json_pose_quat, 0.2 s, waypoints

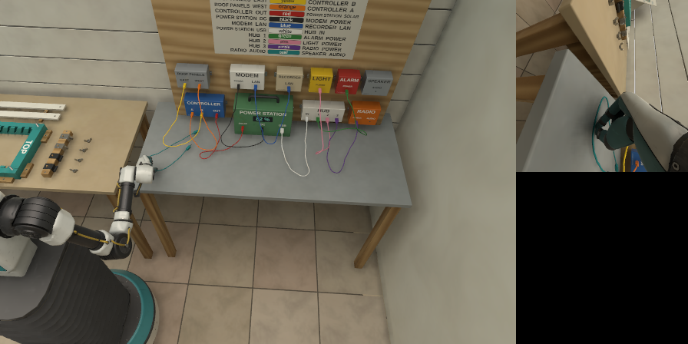R 534 -313 835, 55 -32 -77, 51 86 0, 0, tips 13 38 123, 17 47 124, 6 45 63, -10 43 56, -22 41 51. Base. Camera -465 -836 2168, 60 2 -80, 4 -100 1
{"arm": {"position": [0.534, -0.313, 0.835], "rotation": [0.330, 0.248, 0.907, -0.088], "gripper": 0.000, "thumb": [0.013, 0.038, 0.123], "index": [0.017, 0.047, 0.124], "middle": [0.006, 0.045, 0.063], "ring": [-0.010, 0.043, 0.056], "little": [-0.022, 0.041, 0.051]}, "base": [0.000, 0.000, 0.000]}

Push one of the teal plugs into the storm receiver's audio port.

{"arm": {"position": [0.493, -0.308, 0.835], "rotation": [0.330, 0.249, 0.906, -0.091], "thumb": [0.017, 0.051, 0.118], "index": [0.020, 0.033, 0.118], "ring": [-0.010, 0.043, 0.057], "little": [-0.021, 0.041, 0.051]}, "base": [0.001, -0.001, -0.001]}
